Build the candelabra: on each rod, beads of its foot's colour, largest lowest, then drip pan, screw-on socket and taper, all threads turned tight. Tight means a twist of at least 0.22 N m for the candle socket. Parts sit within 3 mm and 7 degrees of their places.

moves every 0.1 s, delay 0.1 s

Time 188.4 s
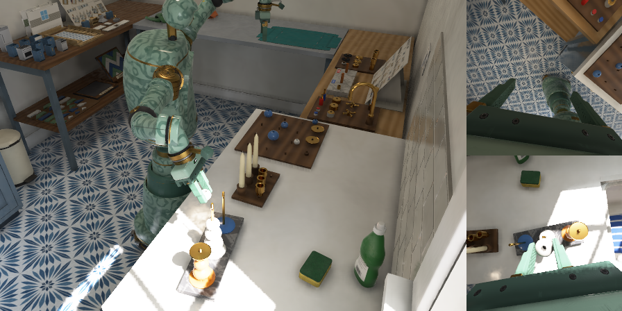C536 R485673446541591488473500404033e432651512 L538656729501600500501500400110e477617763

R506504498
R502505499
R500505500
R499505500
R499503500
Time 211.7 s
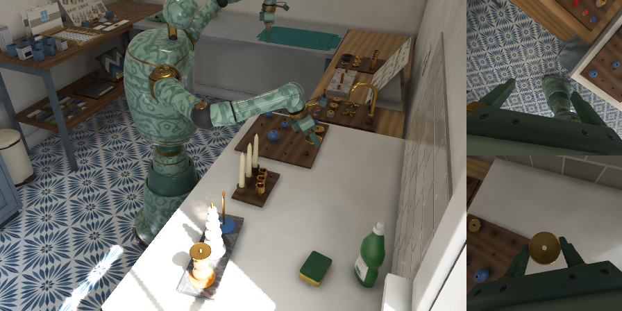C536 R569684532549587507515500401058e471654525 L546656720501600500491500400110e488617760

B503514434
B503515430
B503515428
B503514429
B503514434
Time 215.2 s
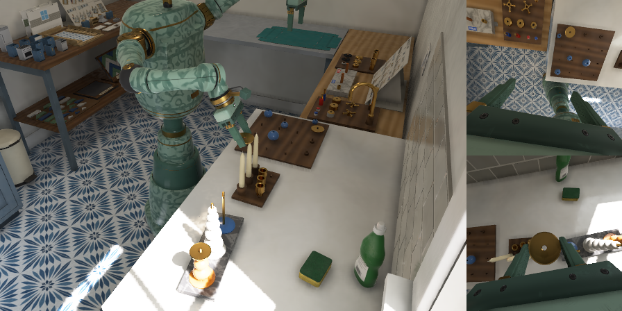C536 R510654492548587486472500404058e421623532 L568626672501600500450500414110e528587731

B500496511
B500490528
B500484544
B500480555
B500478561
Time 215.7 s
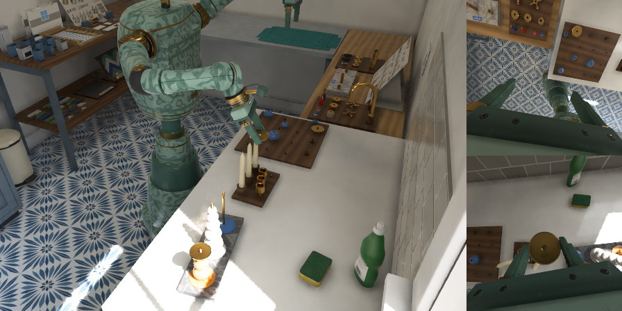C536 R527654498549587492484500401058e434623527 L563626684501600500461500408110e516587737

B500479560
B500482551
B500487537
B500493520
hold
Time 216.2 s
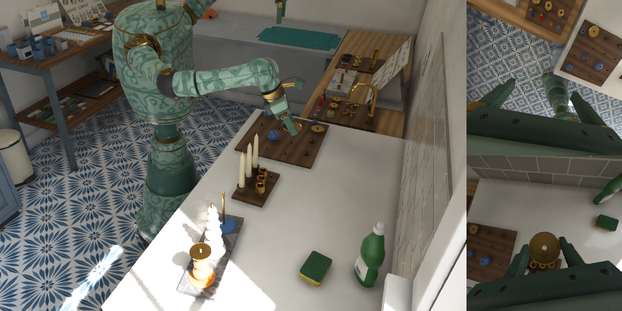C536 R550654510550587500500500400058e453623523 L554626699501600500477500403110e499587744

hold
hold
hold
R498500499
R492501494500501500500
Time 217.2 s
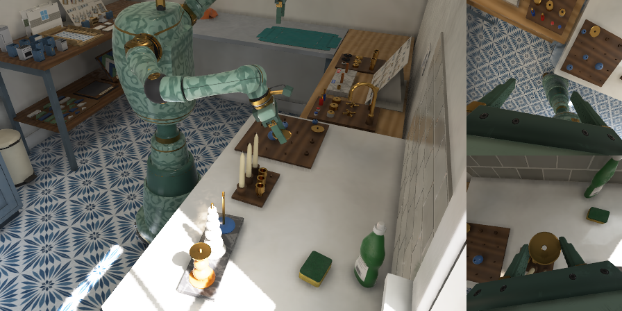C536 R535658499550587496492500400058e438626517 L554626699501600500476500403110e499587744

R459510469500506500500
R460510469500506500500
R460510469500507500500
R459511468500507500500
R459511468500506500500
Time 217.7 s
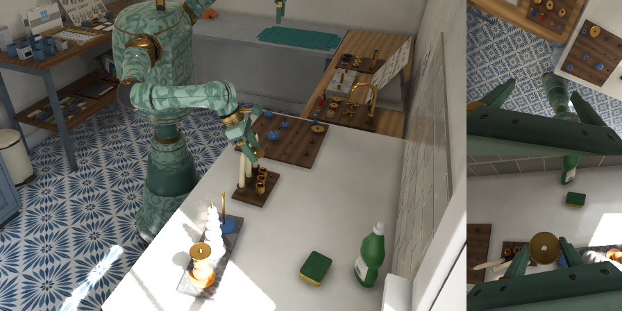C536 R513665481549587490480500402058e419628513 L554626699501600500476500403110e499587744

R459510469500506500500
R460510469500506501500
R460510469500507501500
R460510469500507500500
R459510469500506500500
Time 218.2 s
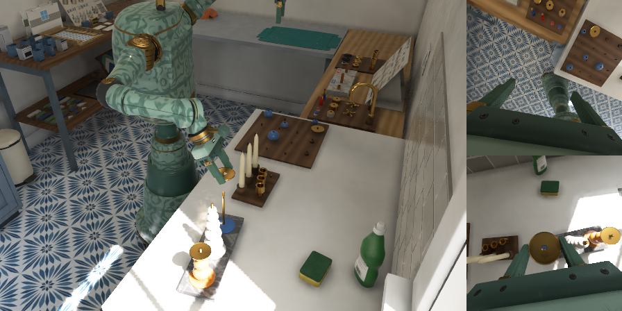C536 R491671464547587484468500405058e405627513 L554626699501600500476500403110e499587744

R462509471500506500500
R468508475500505500500
R477506482500504500500
R485504489
R493501495499501501500
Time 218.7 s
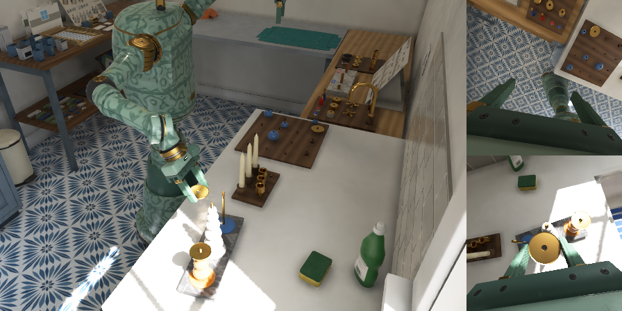C536 R476675452546587481461501408058e400626514 L554626699501600500476500403110e499587744

hold
hold
hold
R507500496
R516501492
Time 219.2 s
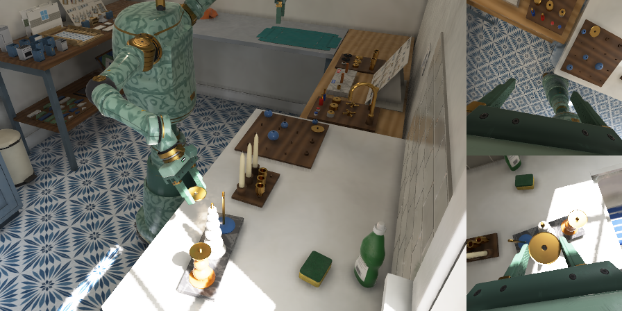C536 R477675450545587480460500408058e401626514 L554626699501600500476500403110e499587744

R522502489
R523502488
R517501491
R509502495
R503503498
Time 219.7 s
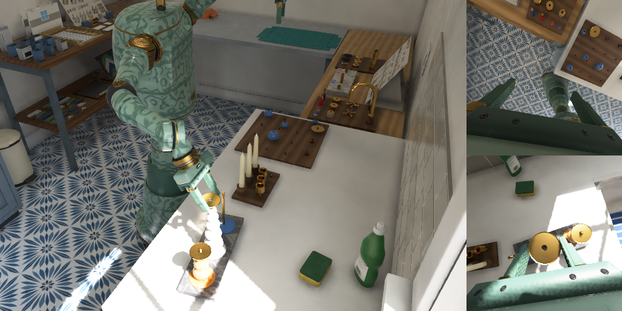C536 R487677446545587480460500408058e416630513 L554626699501600500476500403110e499587744

R501504499
R500505499
R500505500
R500503501
hold
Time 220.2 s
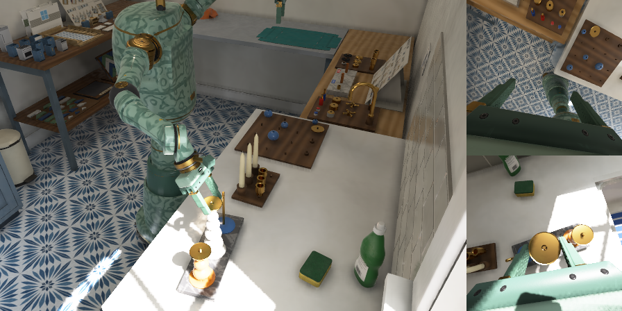C536 R487679445545587480460500408058e416630513 L554626699501600500476500403110e499587744

hold
hold
R499504500
R499509500500500499515
R500507500
hold
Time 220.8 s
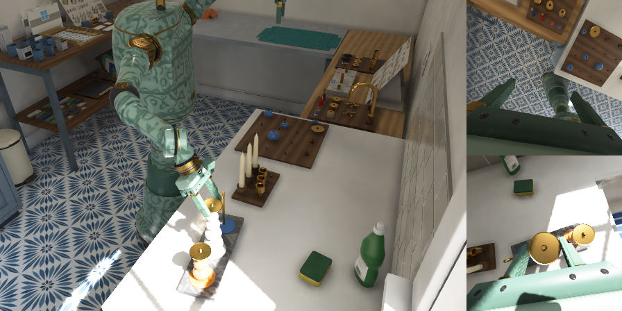C536 R487682445546587480460500408074e416631513 L554626699501600500476500403110e499587744

hold
hold
hold
hold
R494490503
R490481507500500500491
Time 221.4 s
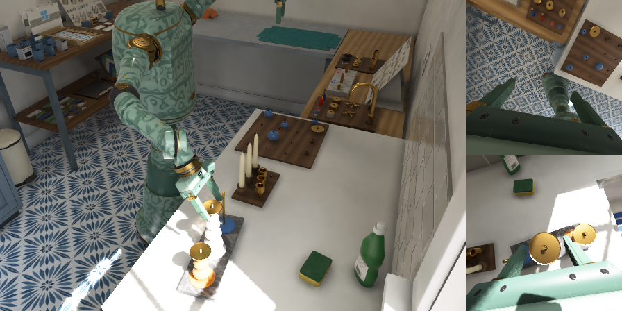C536 R487680446546587480460500408073e415630513 L554626699501600500476500403110e499587744

R489477520500499500500
R493481534501497500500
R501492544501495500500
R510504550500494500500
R513510554500494500500
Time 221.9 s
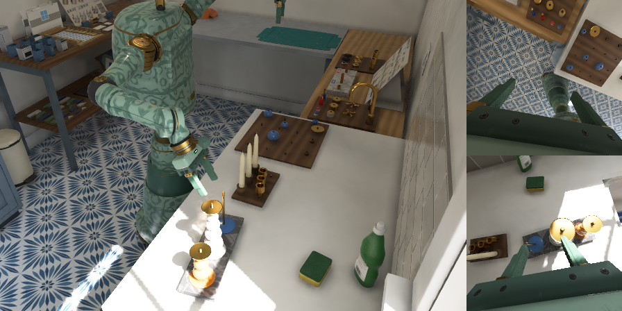C536 R485674464547586482466499406064e399625514 L554626699501600500477500403110e499587744

R513512555501494500500
R513511554501494500500
R513511554501494500500e496502500
R513511554501494500500e499503499
R513510554501494500500e503502499
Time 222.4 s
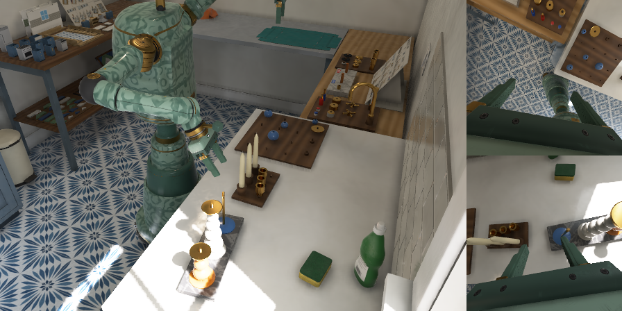C536 R492680493548587487476499403064e395625515 L554626699501600500476500403110e499587744

R513510553501493500500e507502498
R513511553501493500500e511505498
R514510553501494500500
R515510552500494500500
R516510551500494500500
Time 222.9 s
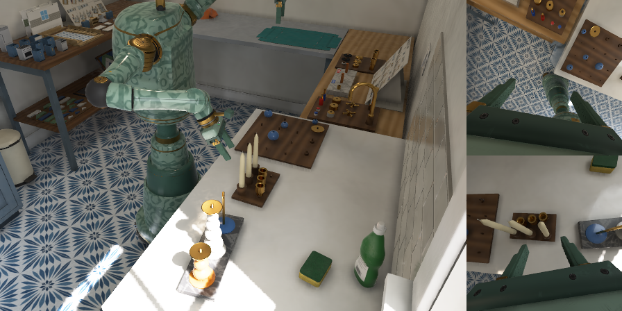C536 R500686522550587493487500401064e402628514 L554626699501600500476500403110e499587744

R517510552501494500500
R519510551501494500500e534510498
R520510550500494500500
R521509550500494500500
R520510550500494500500
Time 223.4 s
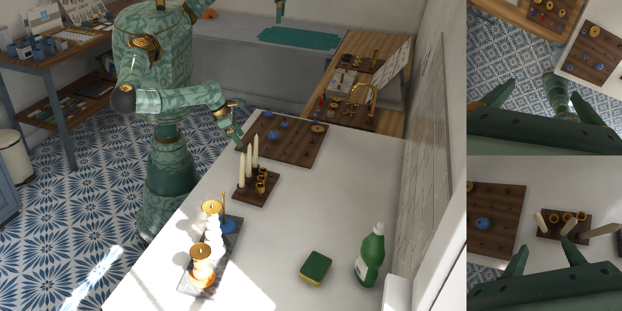C536 R511692551550587499499500400064e421634513 L554626699501600500476500403110e499587744

R521510549500495500500
R521510549501495500500
R521510549501494499500e544512516
R521510549500494499500
R521509549500494500500
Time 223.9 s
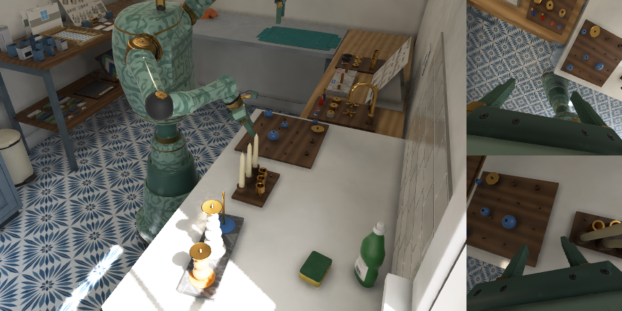C536 R522697578550586504509500400064e446642522 L554626699501600500476500403110e499587744

R521509549500494500500
R519509546500495500500
R517508542500495499500
R513506531501496499500
R509503520
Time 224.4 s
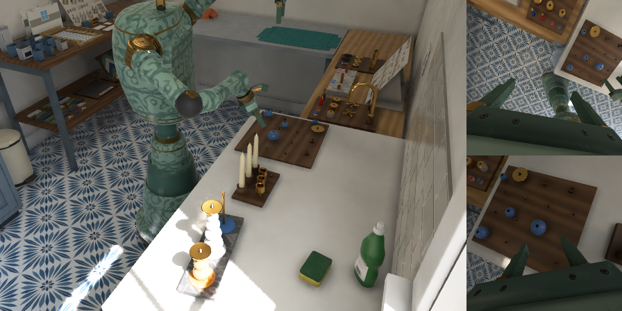C536 R532702601549587509518500402064e465648536 L554626699501600500476500403110e499587744

R504501509500499500500
hold
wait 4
R499500500
hold
hold
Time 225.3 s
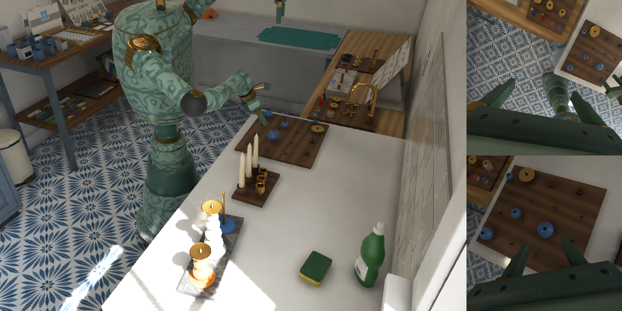C536 R533703603549587509519500402064e466649538 L554626699501600500476500403110e499587744

hold
R504507500
R509516500
R513525501
R515530502
R515528502
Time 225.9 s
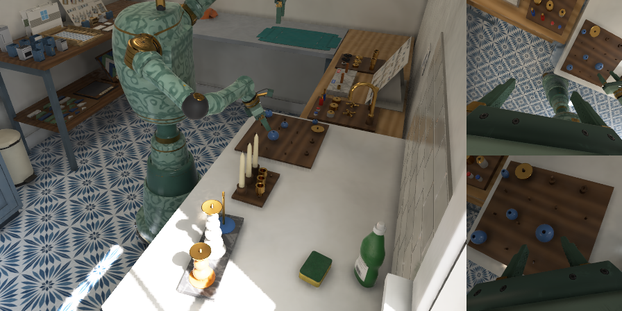C536 R539713604549587509519500402064e468655542 L554626699501600500476500403110e499587744

R513524501
R512522501
R511520502
R508514502
R505508501
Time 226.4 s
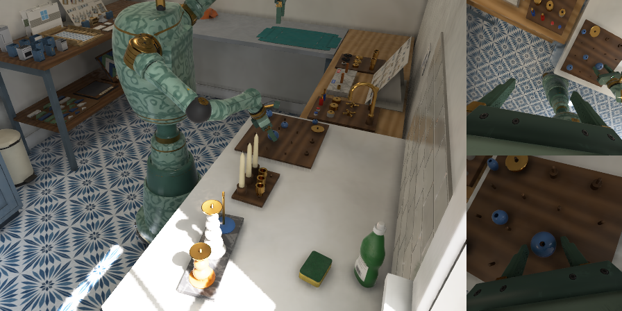C536 R545724605549587509519500402064e469661548 L554626699501600500476500403110e499587744

R502504501
hold
hold
R499499500500500500482
hold
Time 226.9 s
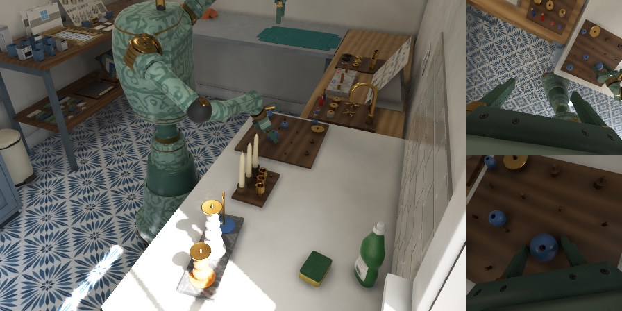C536 R546725605549587510519500402053e469661549 L554626699501600500476500403110e499587744

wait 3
R500500500500500500497
hold
hold
R500489500
R499477498e503485492
R495468491500501500500e498480484
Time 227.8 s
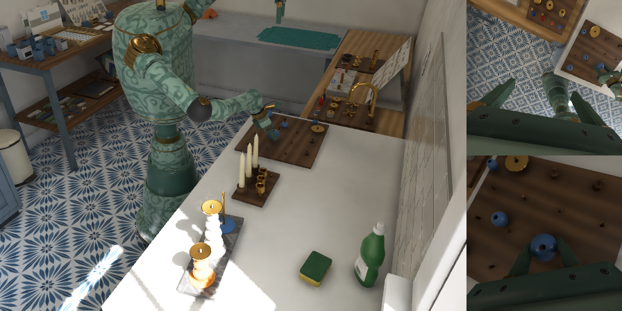C536 R546721605549587509519500402049e470658547 L554626699501600500476500403110e499587744

R489465482500502500500e491479477
R481472470500503500500e481482470
R475481460500504500500e472486466
R473485456500505500500e466488466
R473486455500505500500e464487469
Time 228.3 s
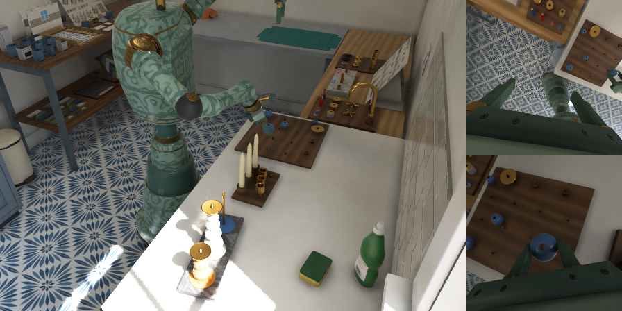C536 R536707587550586506513500401049e459649531 L554626699501600500476500403110e499587744

R473486456500505500500
R473486456500505500500
R472486455500505501500
R472486455500505501500
R473486455500505500500
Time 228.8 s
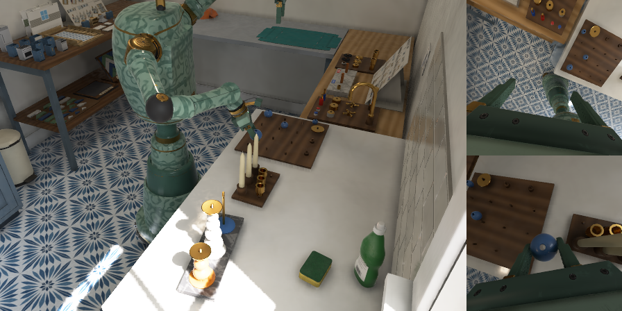C536 R521700563550586502503500400049e436642518 L554626699501600500476500403110e499587744

R474486455499505500500
R474487454499505500500
R475488454500505500500
R477489453500505500500
R479490452500505500500
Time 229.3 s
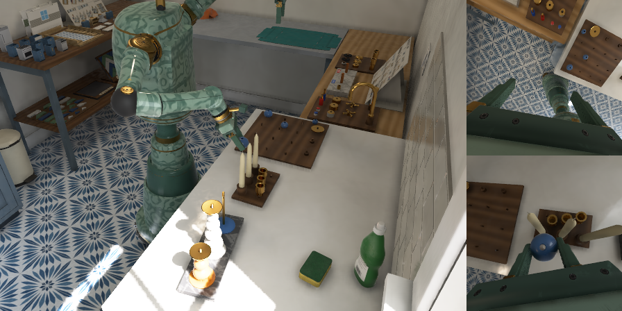C536 R507693538550586497494500400049e413633513 L554626699501600500476500403110e499587744

R480490451500505500500
R480491451500505501500
R481491451499505501500
R482492451499505500500
R482492450500505500500
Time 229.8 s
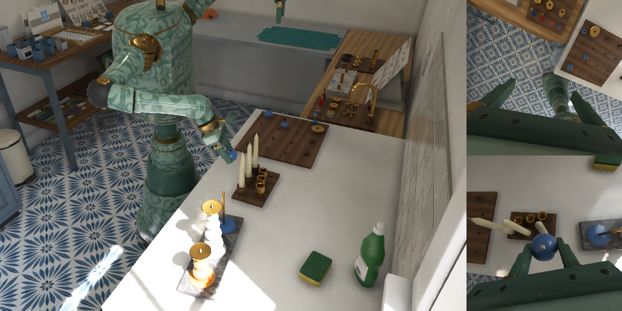C536 R497688510550587492485500401049e398626514 L554626699501600500476500403110e499587744

R482492450500505500500
R482492450499505500500
R482492451499505500500e493499501
R482492454500505500500e495502500
R485493459500505500500
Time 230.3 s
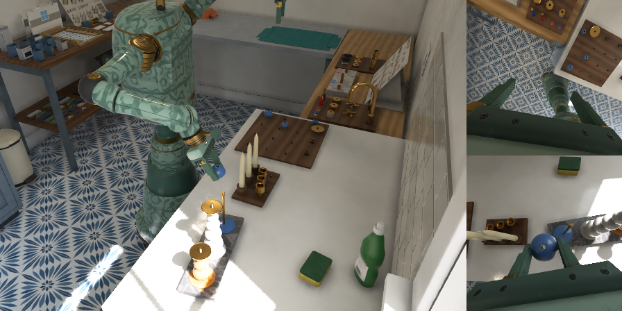C536 R487684483549587488476501403049e393625515 L554626699501600500476500403110e499587744

R489495470
R492497480499502500500
R496498490
hold
hold
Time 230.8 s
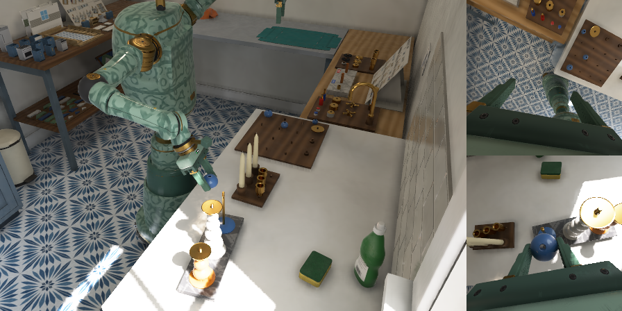C536 R484683474548586486473500404049e394625515 L554626699501600500476500403110e499587744

hold
hold
R500499501
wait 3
R508500498
R516501496
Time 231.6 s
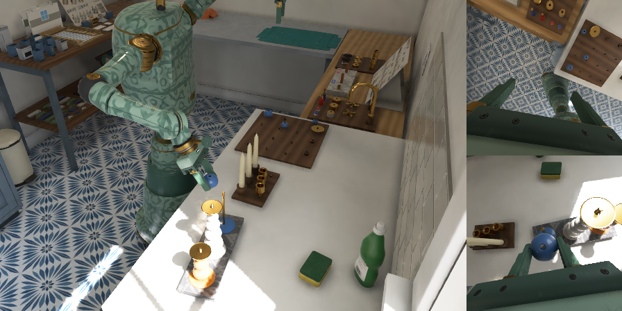C536 R485683473548586486473500404049e395625515 L554626699501600500476500403110e499587744

R520502494
R519502494
R513502496
R506502498
R502504500
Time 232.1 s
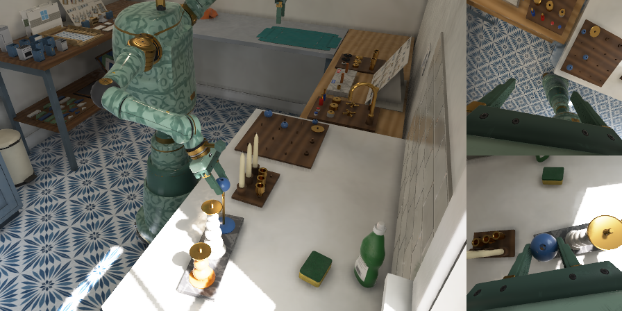C536 R494685471548586486473500404049e403628513 L554626699501600500476500403110e499587744

R501505500
R500505500
R500504500
hold
R499500501
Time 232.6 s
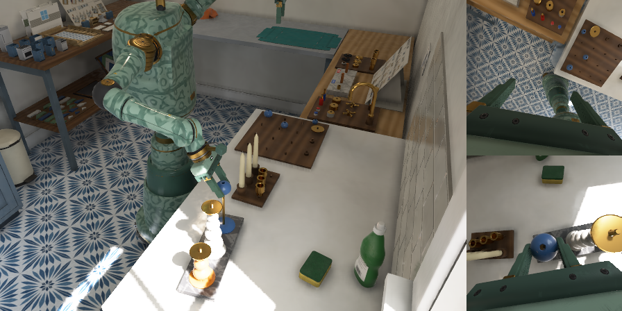C536 R494687471548586486473500404049e404628513 L554626699501600500476500403110e499587744

hold
hold
R500508500
R500519500
R499530500
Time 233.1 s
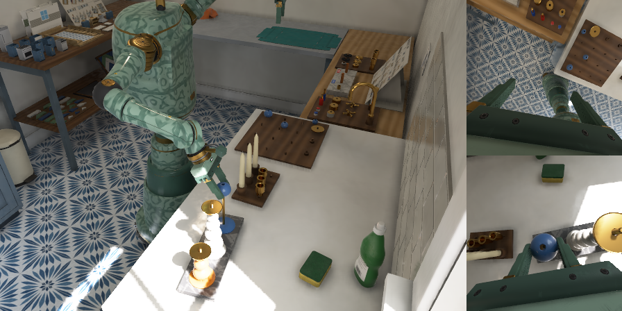C536 R494691471548586486473500404049e405629513 L554626699501600500476500403110e499587744

R499538500
R500542500
R500544500
R499539500
R499531500
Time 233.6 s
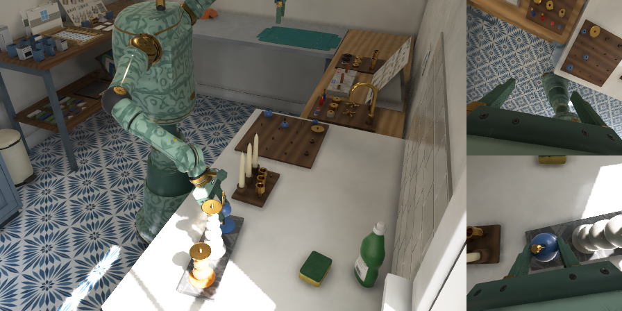C536 R494714471548586486473500404049e411636513 L554626699501600500476500403110e499587744

R499520500
R499512501500500500515
R499505501
hold
hold
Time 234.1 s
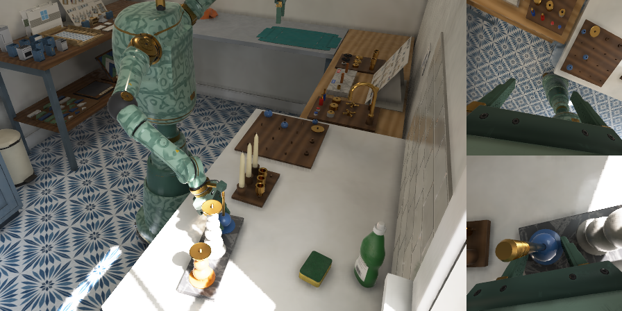C536 R494721471548586486473500404064e413638514 L554626699501600500476500403110e499587744

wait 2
R495490501
R490481504
R487473514500499500500
R489470525500498500500
R496475537500496500500
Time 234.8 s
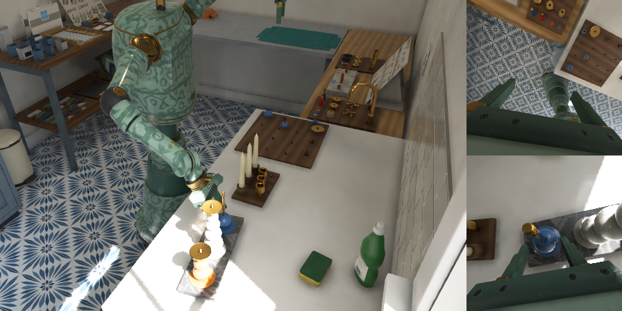C536 R490712475548586486473500404064e404631513 L554626699501600500476500403110e499587744

R503482547501494500500
R507486551501493500500
R507487551501493500500
R506487551501493500500
R507487552501493500500
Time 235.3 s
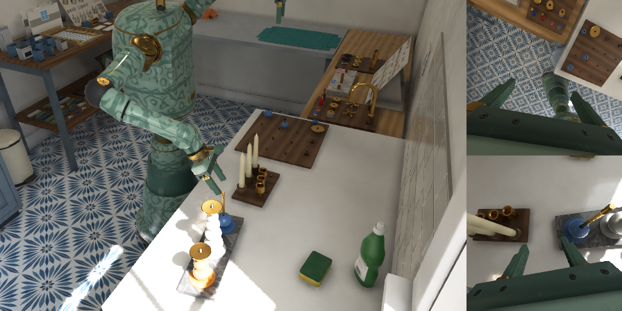C536 R491702500550586492484500401064e397626514 L554626699501600500476500403110e499587744

R507487552500494500500
R507488551500494500500
R507487551501493500500
R508487551501493500500
R509487550500493500500
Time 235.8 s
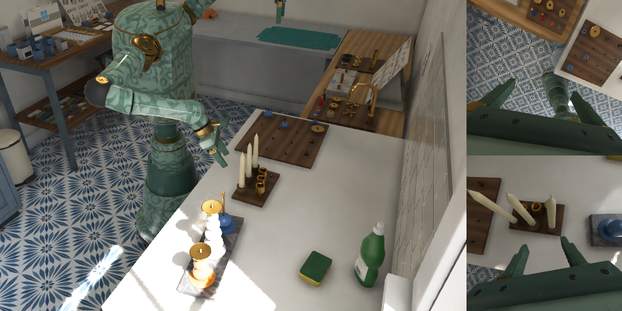C536 R495695528550586498496500400064e400627514 L554626699501600500476500403110e499587744

R510487550500493500500
R512487549501494500500
R513487549501494500500e533508498
R514487549500494500500e539508500
R515486548500493500500
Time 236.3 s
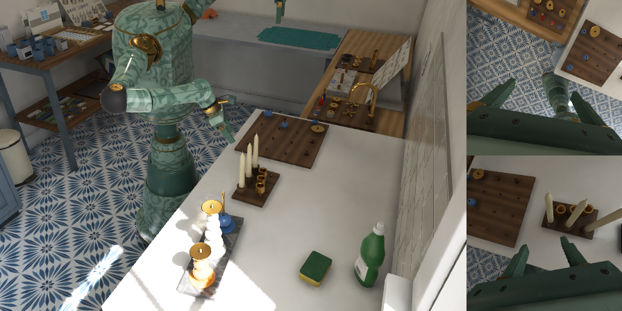C536 R501688555551586504508500400064e416633513 L554626699501600500476500403110e499587744

R515487548501493501500
R516486547501494500500
R517487547500494500500
R517487547500494500500
R516487547500494500500
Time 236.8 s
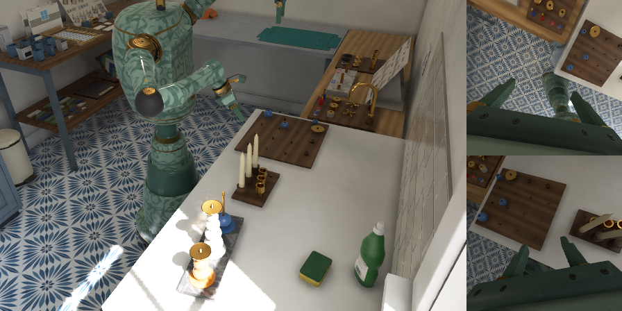C536 R510681582549587510520500402064e443637519 L554626699501600500476500403110e499587744

R516486547501493500500e547495524
R515487544501494499500
R513489538500495499500
R509491529500496500500
R506494520500497500500
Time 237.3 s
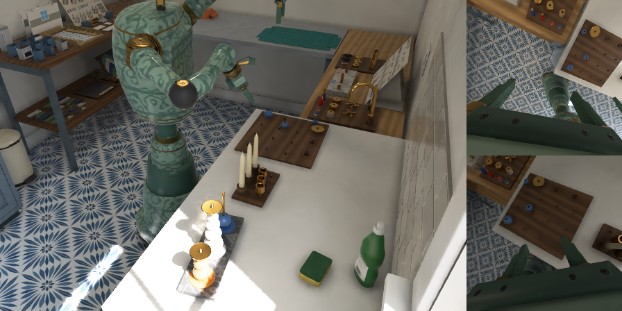C536 R518674605548587515530500405064e464635532 L554626699501600500476500403110e499587744

R503497509
R500499502
hold
hold
B500500501
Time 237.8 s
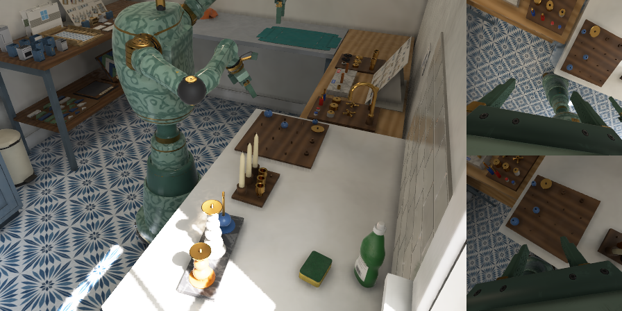C536 R519673609548587515532500405064e466635533 L554626699501600500476500403110e499587744

B501504511
B503510527
B505516544
B507521555
B507523560
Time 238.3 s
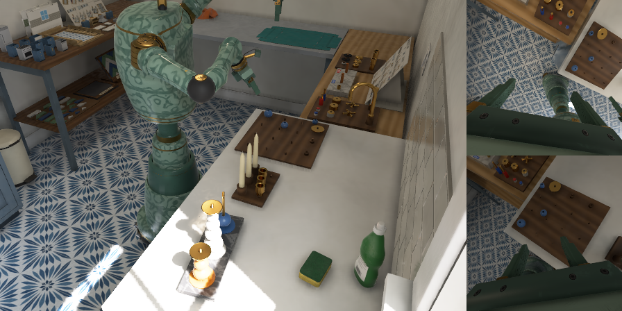C536 R526673623546586520541500409064e483635546 L551626717501600500486501401110e491587759

B506521556
B505516545
B503510528
hold
hold
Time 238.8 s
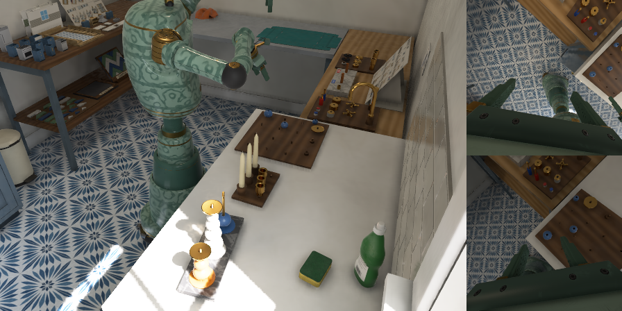C536 R533673650542587527555499417064e501635563 L543626747501600500503500400110e479587775

B500500500
R500502500 L500502500
R500508502e501510500 L500509503e501509501
R500516501e503519500 L500517502e502518502
R500522499e504524500 L500522499e502523502
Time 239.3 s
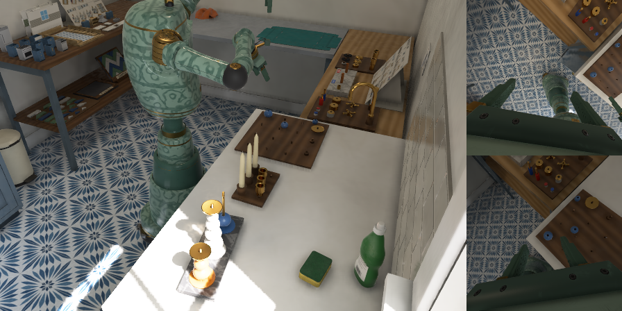C536 R533676650542587527555500417064e502639563 L543629746501600500503500400110e479591775

R501526499500500500500e504526500 L501525498e502524503
R500527500e504527500 L500526500e503525504
R499524501e504525500 L499524501e502523504
R499520500e504523500 L499521500e502521503
R499520499e504522500 L500520500e502521502
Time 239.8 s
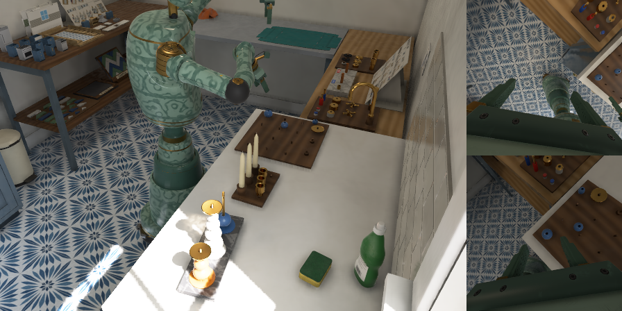C536 R534690650542587527555500417064e504653562 L544643746501600500502500400110e480604777

R500520500e505522500 L500520500e502521502
R500521500e505523500 L499520500e502521503
R499520500e505522500 L499519500e502520503
R499517500e506520500 L498517500e501519502
R499512500e507517501 L498512500e501516501
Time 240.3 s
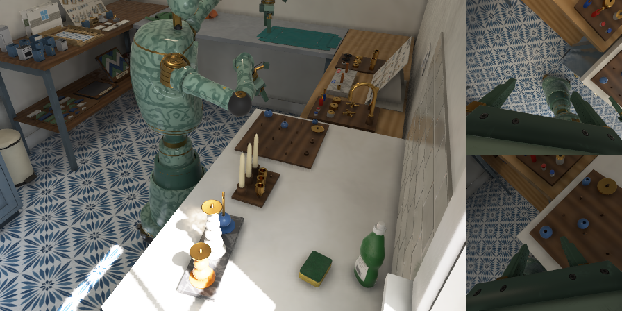C536 R534702649542587527555500417064e507665562 L544654746501600500502500400110e481615779

Re504509501
hold
R498499500 L498499500
hold
hold
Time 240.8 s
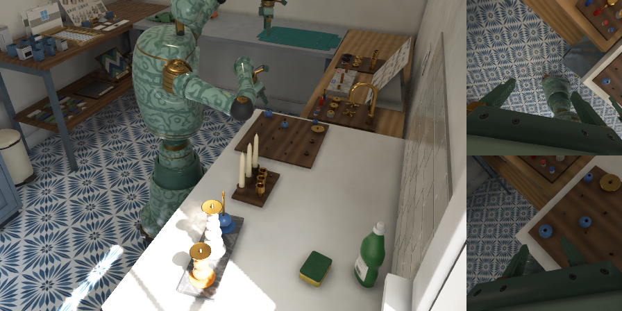C536 R533703649542587527555500417064e507667563 L543656746501600500502500400110e481617779

R504509502500500500493
R507517503
R511525505
R513531507500501500500
R513530506
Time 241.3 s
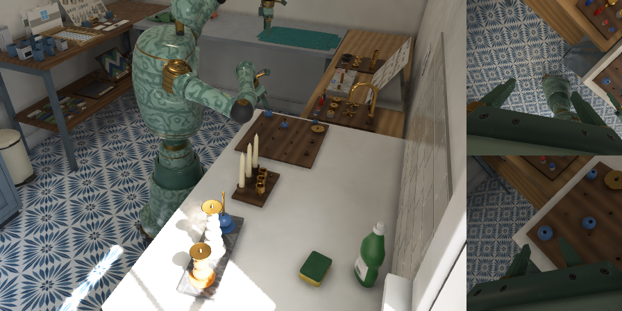C536 R537712651542587527555500416057e508674565 L543656746501600500502500400110e481617779

R511525506
R510521506
R509519505
R507515504
R504510503
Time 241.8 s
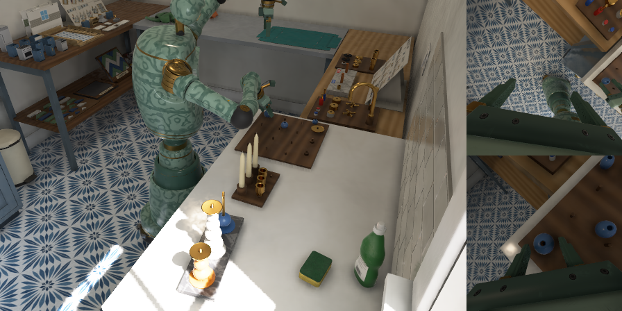C536 R543725654542587527554500416057e508680568 L543656746501600500502500400110e481617779

hold
R500501500501500500500
R499500500501500500481
hold
R500500500
